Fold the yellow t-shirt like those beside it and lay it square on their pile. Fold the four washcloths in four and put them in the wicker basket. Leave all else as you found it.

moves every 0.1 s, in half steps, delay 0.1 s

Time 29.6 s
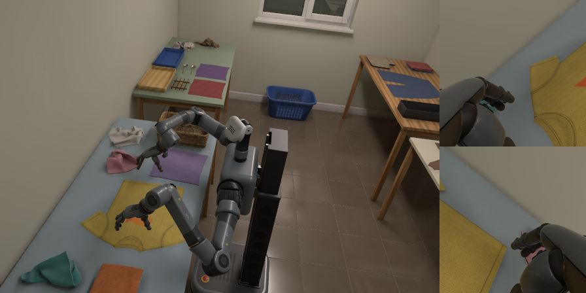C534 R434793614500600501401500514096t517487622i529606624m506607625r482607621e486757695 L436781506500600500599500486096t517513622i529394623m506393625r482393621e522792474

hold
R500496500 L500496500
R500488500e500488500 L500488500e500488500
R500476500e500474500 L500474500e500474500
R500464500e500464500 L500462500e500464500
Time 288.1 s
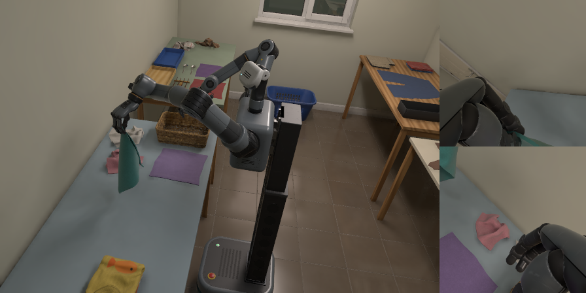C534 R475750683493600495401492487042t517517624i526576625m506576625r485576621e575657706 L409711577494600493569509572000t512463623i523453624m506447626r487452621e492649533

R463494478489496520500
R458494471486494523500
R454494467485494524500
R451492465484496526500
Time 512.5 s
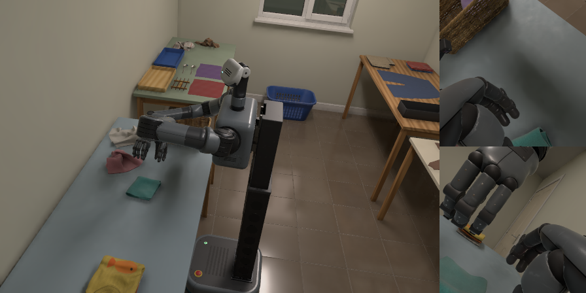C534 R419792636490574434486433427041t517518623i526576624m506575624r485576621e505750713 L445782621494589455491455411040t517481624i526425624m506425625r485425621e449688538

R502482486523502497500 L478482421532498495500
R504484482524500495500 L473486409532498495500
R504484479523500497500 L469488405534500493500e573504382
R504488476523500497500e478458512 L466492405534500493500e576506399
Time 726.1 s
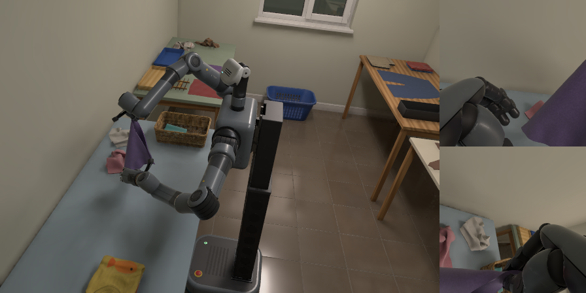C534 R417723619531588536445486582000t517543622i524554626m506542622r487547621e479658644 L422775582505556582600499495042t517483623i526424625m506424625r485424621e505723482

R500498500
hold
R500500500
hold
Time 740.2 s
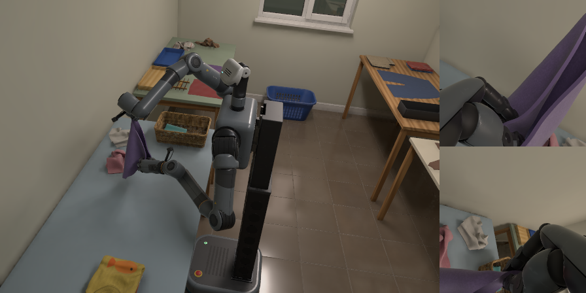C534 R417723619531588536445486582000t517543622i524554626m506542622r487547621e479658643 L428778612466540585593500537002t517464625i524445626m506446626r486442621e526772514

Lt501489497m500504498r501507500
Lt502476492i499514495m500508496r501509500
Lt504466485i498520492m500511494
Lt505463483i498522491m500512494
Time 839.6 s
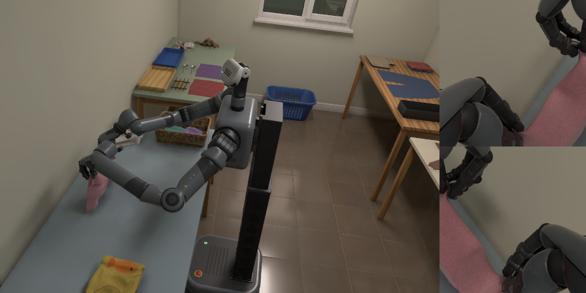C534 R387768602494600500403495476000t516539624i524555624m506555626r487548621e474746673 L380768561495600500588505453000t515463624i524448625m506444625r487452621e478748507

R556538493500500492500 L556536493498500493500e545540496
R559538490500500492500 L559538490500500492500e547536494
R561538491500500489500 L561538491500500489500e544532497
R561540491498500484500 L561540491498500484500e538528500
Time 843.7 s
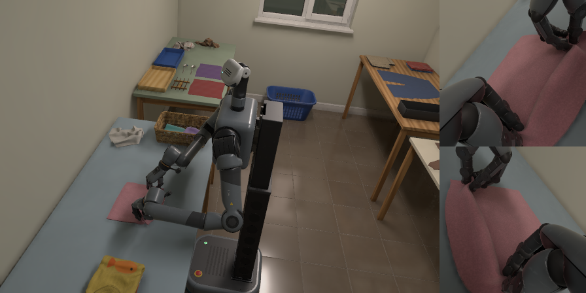C534 R443815596502600500413501451000t517539624i524555624m506554626r487548621e508771688 L437815551502600499579498439000t514462624i524448626m506444625r487452621e538768511

hold
hold
R503504500497502506500 L501502499503502506500t506468485
R506506500496502510500t502520491i499493497m500494496r499507501 L504506498507502510500t505479491i499510495m500503497r499494501
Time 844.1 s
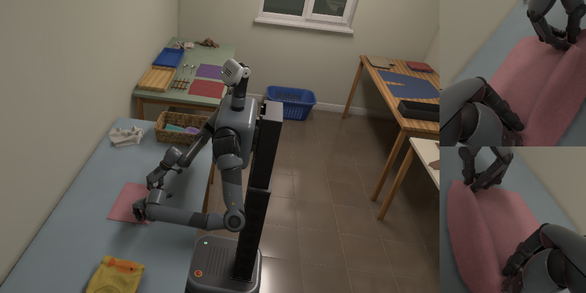C534 R443816596500600500413499450000t517539624i524555624m506554626r487548621e509772689 L437816551500600500579500438000t514462624i524448626m506444625r487452621e539768511

R510508498495502511500t500497498i501508500m500511499r498520502 L510508498509500511500t503502498i501490500m500490499r499486501
R511508500493500510500t500481500i502518501m500518499r498525500 L510506498509500511500t502519500i502481499m500486499r498478501
R513508501493500510500t500478500i502519500m500516499 L511506500507500510500t502522500i502482499m500486500r499484500
R514508500495500511500t500477500i501513500m500512499r499509498e526502513 L511506500507500510500i501485499m500489500r499492499
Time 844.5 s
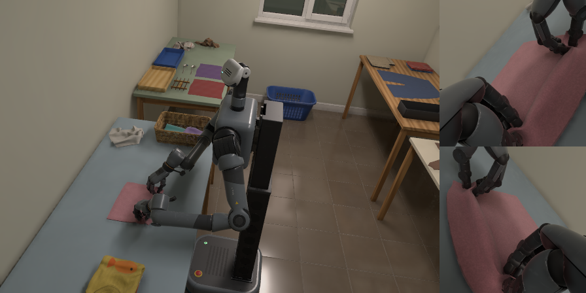C534 R445817596492600495413490451020t517531623i525568625m506568625r485569622e515773690 L439817551492599507578510438021t517471623i525434625m506433624r486434622e545768513

R517508500495500511500t500483500i500504500r500504499 L514502500509500511500t500507500i501493500m500494501r499493499
R520506502493500510500t501486500m500502500 L516500498507500510500t500501500i500498500
R518508504t501488500 L514498497
R517508502t501490501 L513498498501500501500
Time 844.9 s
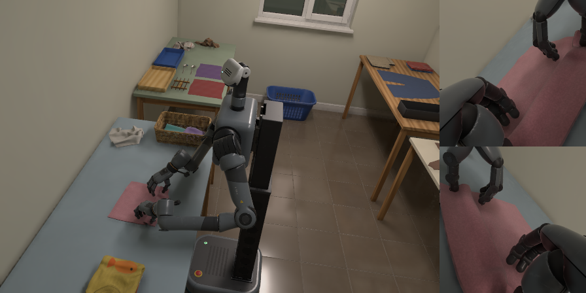C534 R448816596484598491415481451041t516518622i526575625m506575624r485575621e520773692 L442817551485598512577519439040t517482623i526425625m506425625r485426621e551766515

R516508501 L513500501
R517508500 L513500501
R518508501t501494502 L513498501
R518508501t502495502 L513498501
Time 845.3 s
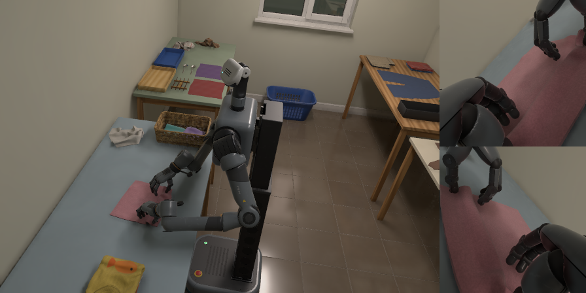C534 R451816596484598491415481451044t516515623i526575625m506575625r485575621e522774693 L444817551485598512577519439040t517482623i526425625m506425625r485425621e554765515

R517508502t502496501 L514500500
R518510504t502496501 L516500498
R518510504t502497501 L514500497
R518510504 L513500498
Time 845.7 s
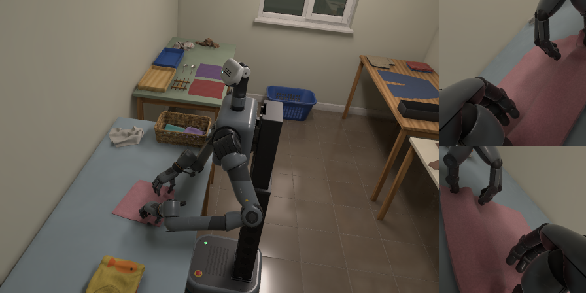C534 R455816596484598491415481451042t517517624i526575625m506575625r485575621e524774693 L448817551485598512577519439040t517482623i526425625m506425625r485425621e557764516

R516510504 L510500498
R514510502t501495500 L510500498
hold
hold
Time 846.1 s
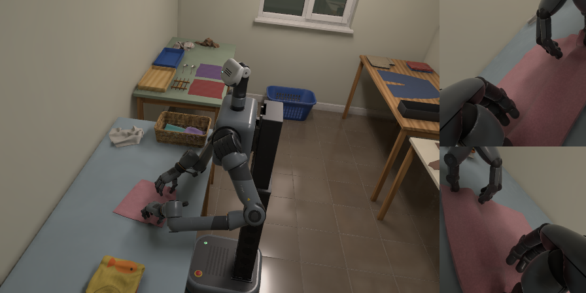C534 R457816596484598491415481451039t517519624i526575625m506575625r485575621e526774694 L450817551485598512577519439040t517482623i526425625m506425625r485425621e559763516

Rt500493500 L500500500
hold
R501506501t500490500i500503500m500503500r500503500 L500498500
R503498500501506499500t500487500i500505500m500505500r500505500 L497486500
R503488500504512496500t501487500 L497474500500498500500
R503484497504518493500 L493470502499496499500
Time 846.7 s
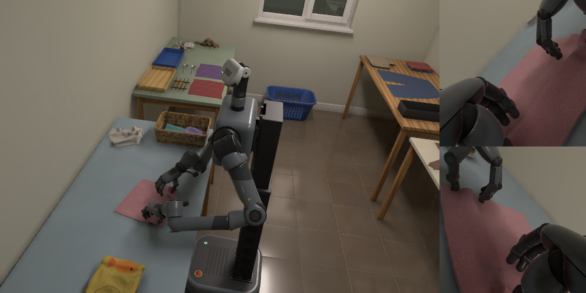C534 R458815596485598492413483454051t517511623i526579625m506579625r485579621e526775692 L450815551485598512577519439040t517482623i526425625m506425625r485425621e559762515

R503488497503522491500t500498500 L489472503496496496500
R503492497503526491500t499505500e502514466 L482472508494494492500
R503496497503528491500t499507500 L476476511494492489500
R503498497503528491500t499506500 L469480512494490489500
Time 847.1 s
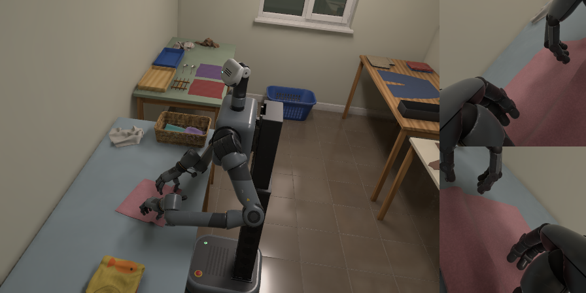C534 R459813596490599496405489469055t517509623i527580625m506580625r484580621e527778685 L447809552489599508580514442040t517482623i526425625m506425625r485425621e554764513

R501500499504526493500 L466484515494492492500
R501500499503520494500t500502500 L469490515496494493500
R503500500501516496500 L475496512496494493500
L485498507
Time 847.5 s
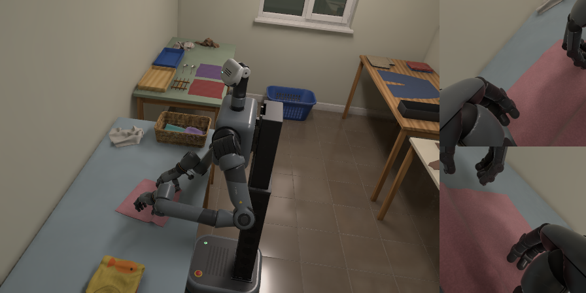C534 R459813596495600499401495486050t517513623i527580625m506580625r484580621e529780678 L440806554495600504584507446040t517482623i526425625m506425625r485425621e545768513

R501500499501502499500
R500500500
hold
hold
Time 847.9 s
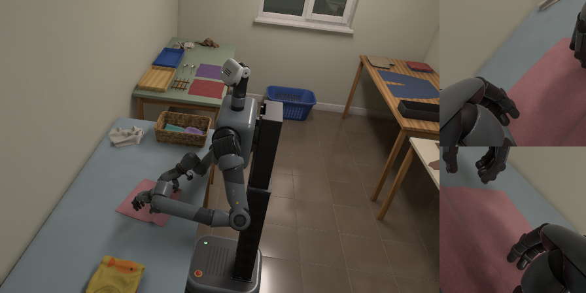C534 R459813596496600500401496488050t517513623i527580625m506580625r484580621e529780678 L439806555496600503585505447040t517482623i526425625m506425625r485425621e544768513

hold
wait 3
R492496512500508500500m500499500r500496500 L493500504500498500500t500501500i500499500m500499500r500499500
R484490523499516499500t501507500i500496500m500498500 L486502509499494499500
R480486530500524497500t500502500i500498500r500498500 L483504512497492497500
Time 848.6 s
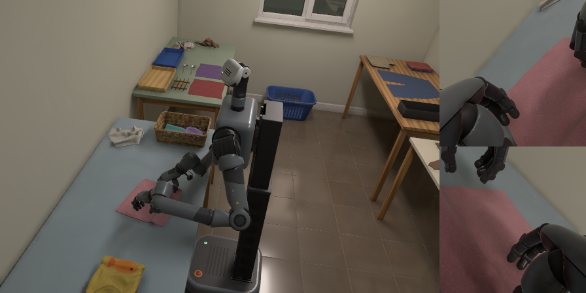C534 R458812597496600500400496492049t517514623i527580625m506580625r485578621e529780677 L438806555496600503585505448041t517482623i526425625m506424625r485425621e542769514

R480488533500528497500t500505500i500497500m500498500r500499500 L483506512497492497500
R481490532500532497500t501513498i499492499m500495499 L482508510497492497500
R484494526500534497500t500502500i500498500m500499500 L486512509498492496500
R489496517500532497500t500496500i500501500m500499500e496504475 L490514507500492497500
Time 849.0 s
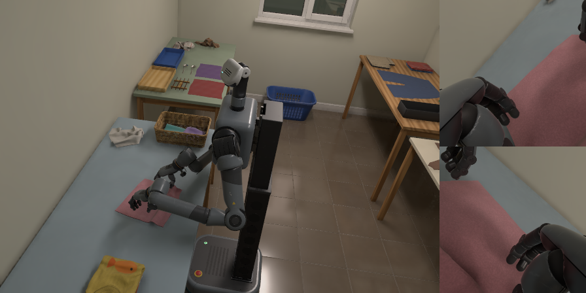C534 R454810604499600499401499514034t517524623i526573624m506575624r485576621e530781673 L435808558498600501588502453042t517482623i526424625m506424625r485424621e538772517

R493500510501528499500t499493501 L494518503499492499500e501512523
R496512504501516499500 L497524500499494499500e507514534
R500526503 L500526500e508510527
R500520500 L501518501
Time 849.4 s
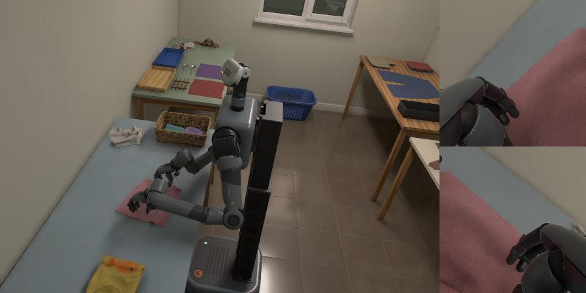C534 R452812606500600500405500530042t517518624i526576625m506576624r485576621e530782670 L433812558500600500591500458042t517482623i526424625m506424625r485424621e539774522

L500508500
hold
R501500499
hold
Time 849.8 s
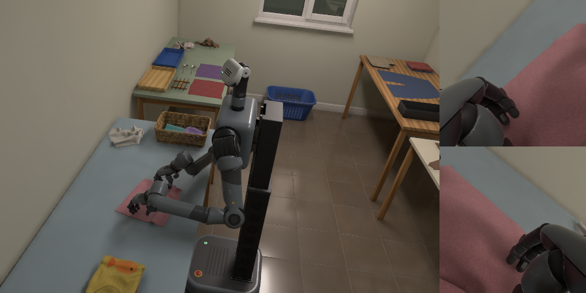C534 R452813606500600500404500530042t517517624i526576625m506576624r485576621e530782670 L433814558500600500591500458042t517482623i526424625m506424625r485424621e539774522

hold
R500504500501500501500 L501502501
R500510500502500504500 L501510501500502503500
R501516501502500504500 L500514500
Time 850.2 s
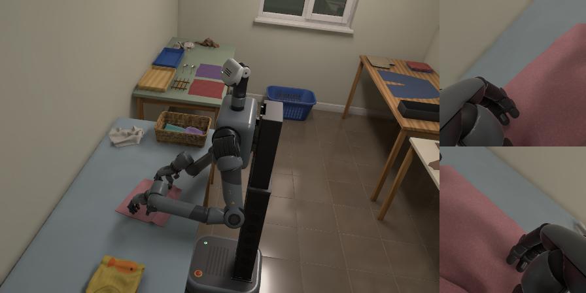C534 R452814606499600500404499530042t517517624i526576625m506576624r485576621e530782670 L434815558499600500590501457042t517482623i526424625m506424625r485424621e539774522

R501518501 L500516500
R501518501 L500516500
R500516500 L500516500
R500516503 L500514500
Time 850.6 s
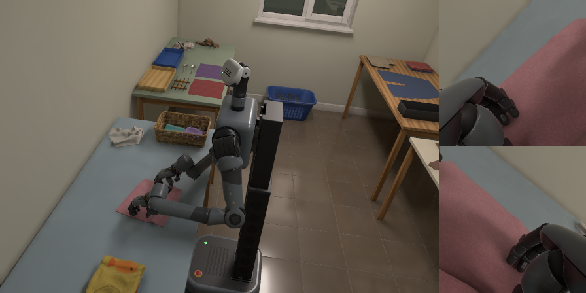C534 R453817606498600500404498530042t516517624i526576625m506576624r485576621e531782671 L434818558498600500590502457042t517482623i526424625m506424625r485424621e540774523

R500514503m500501500 L501510499
R501510501 L500508500
R500508503t501500500
hold
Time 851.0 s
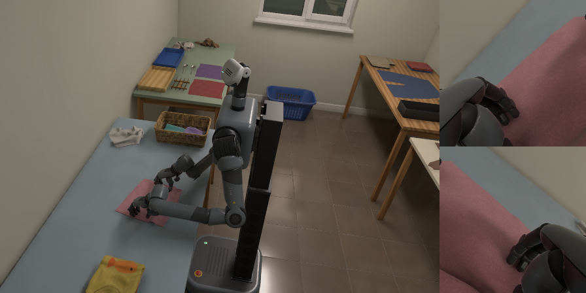C534 R453817606498600500404498529042t516517623i526576625m506576624r485576621e531782671 L434819558498600500590502457042t516482623i526424625m506424625r485424621e540775523

hold
Rm500500501 Lt501501501
R501506501
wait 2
Rt501502500i500498500m500497500r500497500 L501506499t501497500i500502500m500503500r500502500
R499508501t500504500i500495500m500494499r500495500 Lt501495500i500504500m500505500r500505500
Rr500495500 Lt501494500i500504500m500505500
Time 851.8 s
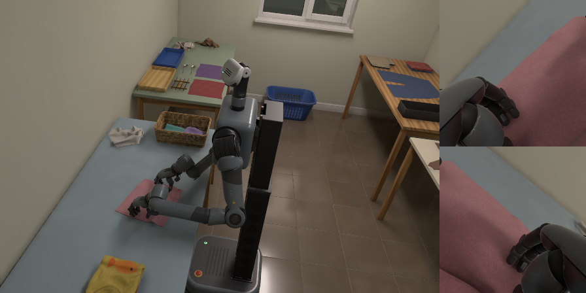C534 R453817606498600500404498529039t517518623i526574625m506573625r485574621e531782671 L434819558498600500590502457038t516481624i526426625m506426625r485426621e540775523

Rt500504500i500495500m500495500r500495500 L499504499i500504500m500505500r500504500
Rt500504500i500495500m500496500r500495500 Lt500494500i500504500m500505500r500504500
Ri500495500m500496500r500495500 L499506499t500495500i500504500m500505500r500504500
Rt501505500i500495500m500495500r500495500 Lt500494500i500504500m500505500r500504500
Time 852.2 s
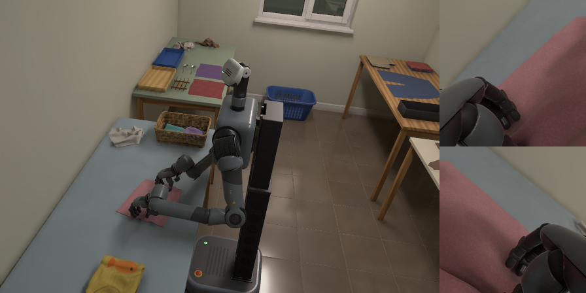C534 R453817606498600500404498529031t516520623i525568625m506568624r486567621e531782671 L434819558498600500590502457028t516476624i526431625m506432625r486432621e540775523

R500506503i500495500m500496500r500495500 Lt500494499i500504500m500505500r500504500
Rt501505500i500495500m500496500r500495500 Lt500494499i500504500m500505500r500504500
Rt500505500i500495500m500495500r500495500 Lt500494500i500504500m500505500r500504500
R499508501t500505500i500495500r500495500 Li500505500m500505500r500504500
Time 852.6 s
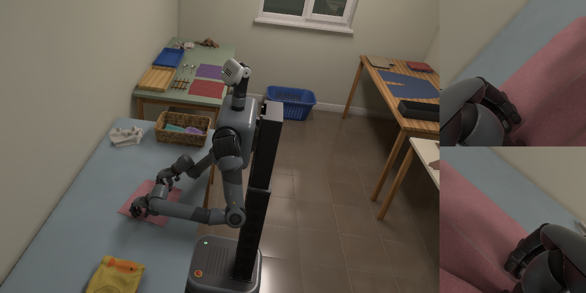C534 R453817606498600500404498529022t517524624i525563625m506562624r486561621e531782671 L434819558498600500590502457016t516470623i525436625m506438625r486437621e540775523

Rt500506500i499494500m500495500r500495500 L499506499t501496500i500505500m500505500r500504500
Rt500506500i499494500m500495500r500495500 Lt501494500i500505500m500505500r500504500
Rt501506500i499494500m500495500r500495500 Lt501494500i500505500m500505500r500504500
Rt501506500i499493500m500495500r500495500 Lt500494500i500505500m500506500r500504500
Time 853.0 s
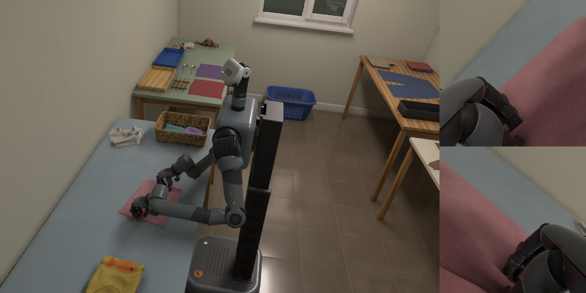C534 R453817606498600500404498529011t516529624i524556625m506556624r487555621e531782671 L434819558498600500590502457007t517466624i525442625m506443625r486442621e540775523

Rt501507500i499493499m500495500r500495500 Lt500492499i499505500m500506499r500504500
R501508501t500507500i499493498m500495500r500495500 Lt500497499i499506500m500502499r500505500
Rt500507499m500495500r500496500 Li499507500r500505500
R500508503t500504499i500498500m500499500 L500506497i499508499r500505500
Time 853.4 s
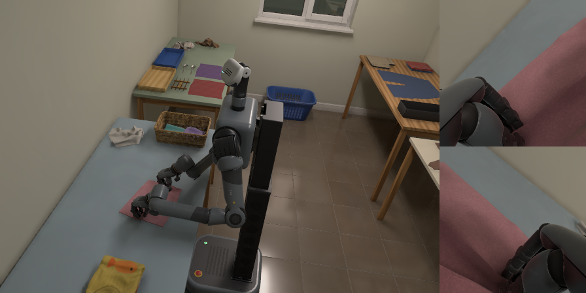C534 R453817606498600500404498529002t516533624i524552625m506551625r487549621e531782671 L434819559498600500590502457004t516466625i524446626m506445625r487447621e540775523

Rt502515496i499491497m500496498 Lt501489497i500506497m500504498r500505500
Rt503526490i499485494m500493496 Lt503477492i499511495m500507497
R500506503t504533485i498480491m500491495 Lt504467486i499516492m500510495
L499506499t505467485i498518491m500510495
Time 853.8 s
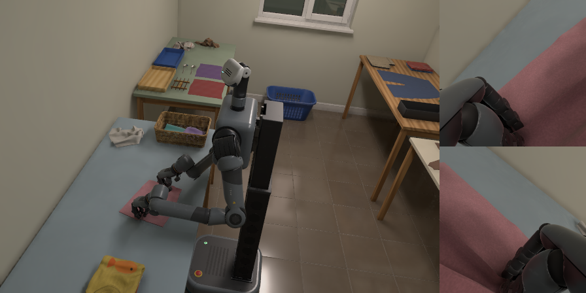C534 R453817606498600500404498530000t516535624i524551625m506551625r487548621e531782671 L434819558498600500590502457001t516463624i524446625m506446625r487452621e540775523

R499508501t504532486
Rm500491495
L499506499
hold
hold
hold
hold
hold
R500508503
L499508499
L499506499
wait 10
R499498501 L499494499
R499486501500500497500 L499482499500498497500
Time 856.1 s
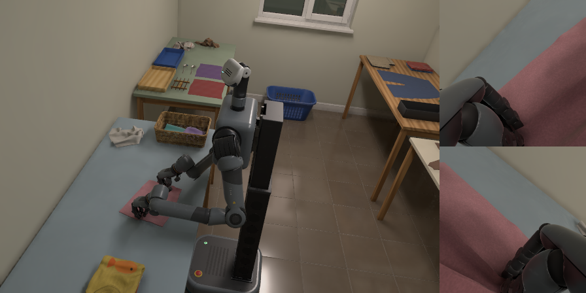C534 R453817606498600500404498530000t516535624i524551625m506551625r487548621e531782671 L434819558498600500590502457000t516463624i524446625m506446625r487452621e540775523

R499474501500500497500 L497468500
R499462501500500497500 L497458500500498497500
R497454500500498494500 L499452499498498496500
R494448497498496493500 L496446496497498494500
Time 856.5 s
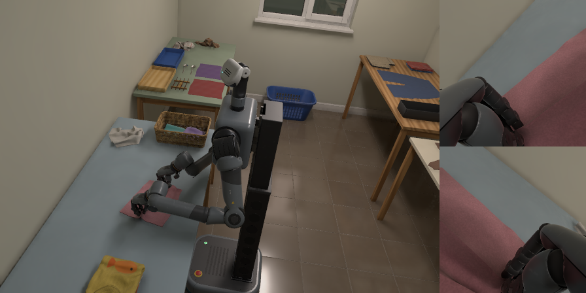C534 R452811606500600500404500530000t516536624i524551625m506551625r487548621e530782669 L434812558500600500591500458000t516463624i524446625m506446625r487452621e538775522

R489444497497496492500 L494442495497496492500
R484444496497496492500 L496444493498496490500
R484444493497492492500e466496481 L497444492497492492500
R484444493498490493500e461494483 L498444490497490492500
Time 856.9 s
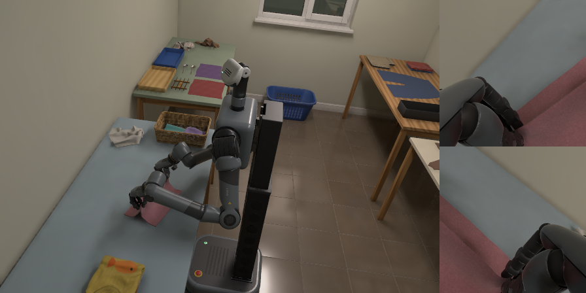C534 R450799605506600498404506526000t516536624i524551625m506551625r487548621e525781665 L433800557506600498592494461000t516462624i524446625m506446625r487452621e531775521

R480446492498488493500e460492481 L497448486498488493500
R477452489498488493500 L495452485498488493500e469502501
R474456489500488494500 L497458483497488494500e471508514
R474462489498488496500 L497462486498490496500e474510522
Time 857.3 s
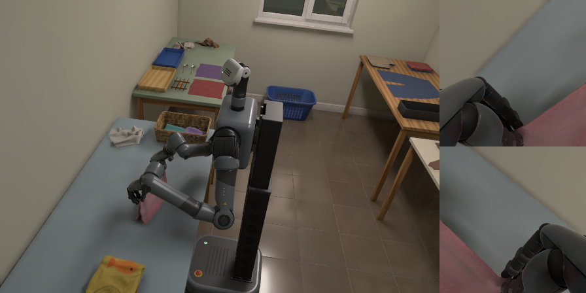C534 R446788603511599498402511518000t516536624i524551625m506551625r487548621e516779660 L432788554511599498595489470000t516462623i524446625m506446625r487452621e524776521

R479470491498490496500 L498470487498492496500e477510522
R483476492500494497500 L497476489498494496500e479506516
R490486496 L498486493e487502507
Le496500502
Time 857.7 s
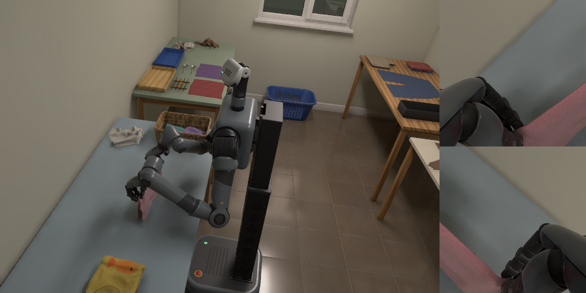C534 R442782601514599498402514512000t516536624i524551625m506551625r487548621e511777657 L432782551514599498596486476000t516462623i524446625m506446625r487452621e520777525

hold
hold
hold
hold
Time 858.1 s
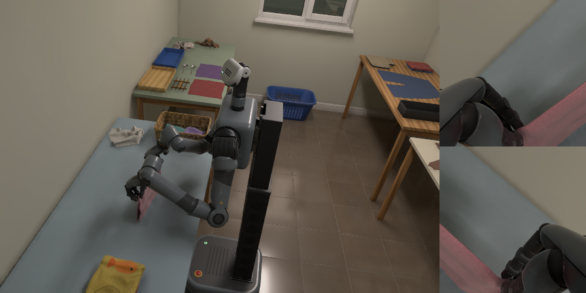C534 R442782601514599498402514512000t516536624i524551625m506551625r487548621e511777657 L432782551514599498596486475000t516462623i524446625m506446625r487452621e520777525

hold
R500500500
hold
hold
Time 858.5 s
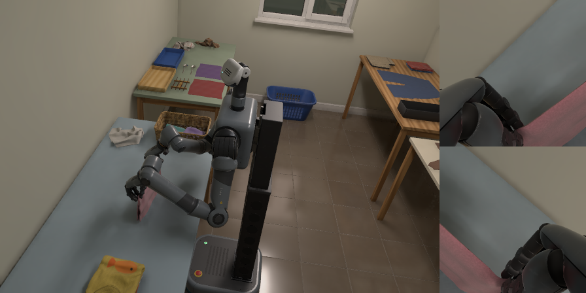C534 R442782601514599498402514512000t516536624i524551625m506551625r487548621e511777657 L432782551514599498596486475000t516462623i524446625m506446625r487452621e520777525

hold
hold
hold
hold
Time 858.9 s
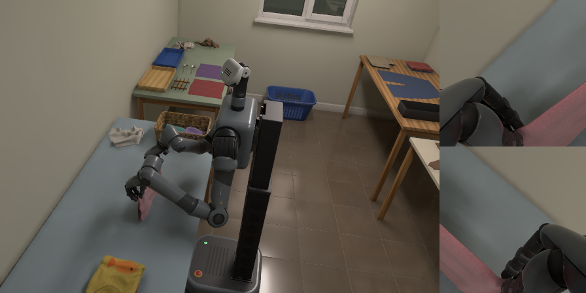C534 R442782601514599498402514512000t516536624i524551625m506551625r487548621e511777657 L432782551514599498596486475000t516462623i524446625m506446625r487452621e520777525

hold
hold
hold
hold
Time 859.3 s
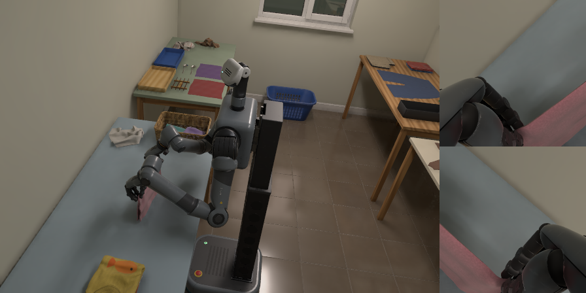C534 R442782601514599498402514512000t516536624i524551625m506551625r487548621e511777657 L432782551514599498596486475000t516462623i524446625m506446625r487452621e520777525

hold
hold
hold
hold
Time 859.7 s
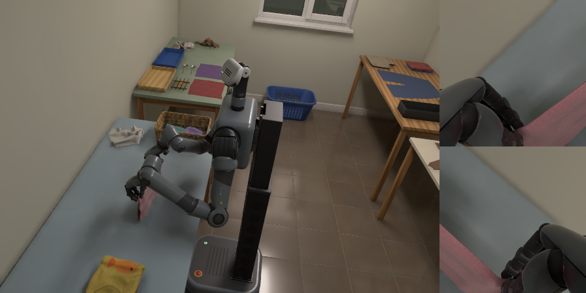C534 R442782601514599498402514512000t516536624i524551625m506551625r487548621e511777657 L432782551514599498596486475000t516462623i524446625m506446625r487452621e520777525

hold
R493510499499496499500 L497510497500498500500
R484522496497494497500 L493524496500496497500
R479532496497494494500e489498514 L489534497498494496500
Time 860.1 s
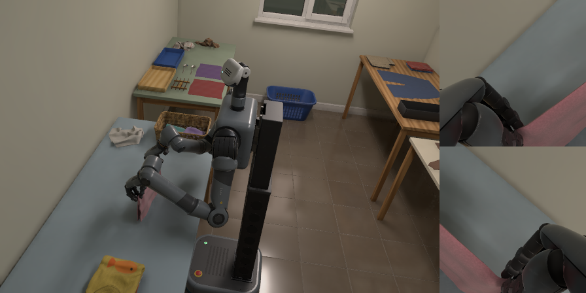C534 R441783601514599498402515510000t516536624i524551625m506551625r487548621e511777658 L431784551514599498596486476000t516462623i524446625m506446625r487452621e521777525

R473536499497494494500e474492528 L482536499498494496500
R465538502498496493500e463484536 L473538502498496493500
R459538505497500492500m500491495e454478537 L463540507498500490500
R452540507497502492500e449472537 L452540507498500490500
